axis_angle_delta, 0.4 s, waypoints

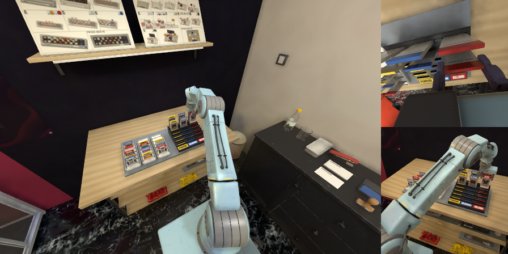R 730 -217 170, 17 1 -98, 0 -100 -1, 57. Base. Camera 15 146 739, 67 -35 -65, -46 -89 0

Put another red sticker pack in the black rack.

position: 0.0 0.1 -0.9; gripper: 5.4
base: 0.0 0.0 0.0
